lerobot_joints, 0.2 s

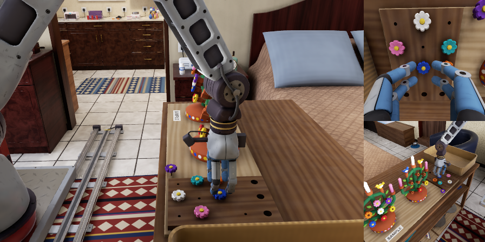R joints -17 32 116 1 32 -74, 763 142 72, 0 1 -100, -1 100 1, 31, tips 18 -24 146, 18 23 146, -18 23 146, -18 -23 146. Torso joints 386. Base. Camera 652 -433 512, 3 90 -42, 100 -4 -1
{"j1.pos": -16.6, "j2.pos": 32.4, "j3.pos": 116.0, "j4.pos": 0.6, "j5.pos": 31.5, "j6.pos": -74.2, "grip.pos": 24, "thumb_x.pos": 18.1, "thumb_y.pos": -23.7, "thumb_z.pos": 146.3, "index_x.pos": 18.4, "index_y.pos": 23.0, "index_z.pos": 146.4, "middle_x.pos": -18.4, "middle_y.pos": 23.2, "middle_z.pos": 146.1, "ring_x.pos": -18.4, "ring_y.pos": -23.5, "ring_z.pos": 146.2, "t1.pos": 385.9, "forward.pos": 0.0, "left.pos": 0.0, "turn_left.pos": 0.0}

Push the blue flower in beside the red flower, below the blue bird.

{"j1.pos": -16.5, "j2.pos": 33.4, "j3.pos": 115.7, "j4.pos": 0.2, "j5.pos": 30.9, "j6.pos": -73.8, "grip.pos": 24, "thumb_x.pos": 18.5, "thumb_y.pos": -23.4, "thumb_z.pos": 146.2, "index_x.pos": 18.4, "index_y.pos": 23.1, "index_z.pos": 146.5, "middle_x.pos": -18.4, "middle_y.pos": 23.1, "middle_z.pos": 146.1, "ring_x.pos": -18.4, "ring_y.pos": -23.6, "ring_z.pos": 146.1, "t1.pos": 385.9, "forward.pos": 0.1, "left.pos": 0.1, "turn_left.pos": 0.0}
